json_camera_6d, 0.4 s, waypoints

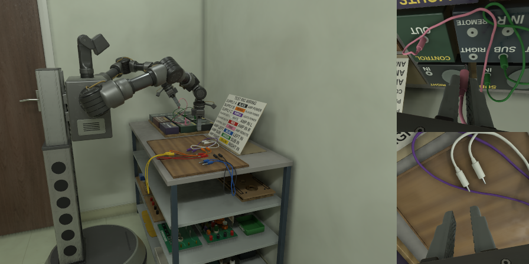R 3 -25 1668, -2 95 32, 13 32 -94, 21. L -138 -190 1975, 50 83 24, -5 -25 97, 11. Base. Camera 501, 0 -97 -26
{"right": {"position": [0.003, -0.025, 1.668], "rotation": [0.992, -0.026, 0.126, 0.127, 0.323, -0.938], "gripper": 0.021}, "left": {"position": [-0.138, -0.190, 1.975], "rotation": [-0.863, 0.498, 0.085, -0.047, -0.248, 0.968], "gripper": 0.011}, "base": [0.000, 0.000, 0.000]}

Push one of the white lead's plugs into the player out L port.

{"right": {"position": [0.024, -0.005, 1.673], "rotation": [0.923, -0.104, 0.371, 0.385, 0.236, -0.892], "gripper": 0.021}, "left": {"position": [-0.138, -0.122, 1.997], "rotation": [-0.848, 0.528, -0.032, -0.191, -0.249, 0.950], "gripper": 0.000}, "base": [0.000, 0.000, -0.001]}
